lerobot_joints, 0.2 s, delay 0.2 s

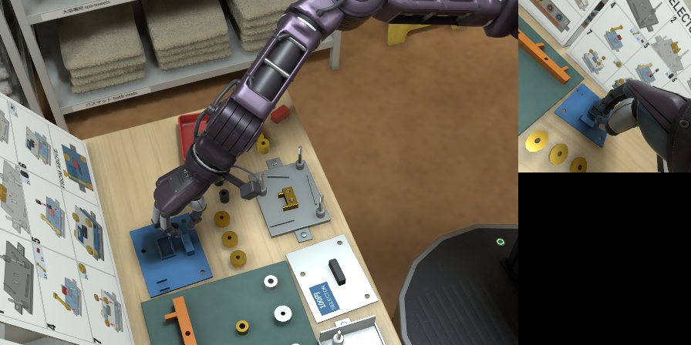R joints 107 17 -123 60 91 -47 48, 685 -86 917, -1 0 -100, 100 2 -1, 9, tips 13 30 102, 19 52 104, 5 52 103, -8 34 53, -18 33 48. Torso joints 569. Base. Camera 766 552 1923, -18 -56 -81, -94 34 -3
{"j1.pos": 106.7, "j2.pos": 16.6, "j3.pos": -123.1, "j4.pos": 60.4, "j5.pos": 91.4, "j6.pos": -46.7, "j7.pos": 47.8, "grip.pos": 11, "thumb_x.pos": 13.5, "thumb_y.pos": 30.4, "thumb_z.pos": 102.3, "index_x.pos": 19.1, "index_y.pos": 51.5, "index_z.pos": 104.2, "middle_x.pos": 5.5, "middle_y.pos": 52.0, "middle_z.pos": 103.4, "ring_x.pos": -7.9, "ring_y.pos": 34.0, "ring_z.pos": 53.4, "little_x.pos": -17.6, "little_y.pos": 33.4, "little_z.pos": 48.2, "t1.pos": 568.7, "forward.pos": 0.0, "left.pos": 0.0, "turn_left.pos": 0.0}

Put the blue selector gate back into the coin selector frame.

{"j1.pos": 104.2, "j2.pos": 16.0, "j3.pos": -124.2, "j4.pos": 60.4, "j5.pos": 88.0, "j6.pos": -44.4, "j7.pos": 51.6, "grip.pos": 26, "thumb_x.pos": 12.9, "thumb_y.pos": 22.5, "thumb_z.pos": 104.4, "index_x.pos": 19.6, "index_y.pos": 56.2, "index_z.pos": 105.6, "middle_x.pos": 5.5, "middle_y.pos": 56.2, "middle_z.pos": 105.5, "ring_x.pos": -7.9, "ring_y.pos": 34.1, "ring_z.pos": 55.8, "little_x.pos": -18.0, "little_y.pos": 32.9, "little_z.pos": 50.1, "t1.pos": 568.8, "forward.pos": -0.2, "left.pos": 0.0, "turn_left.pos": 0.0}
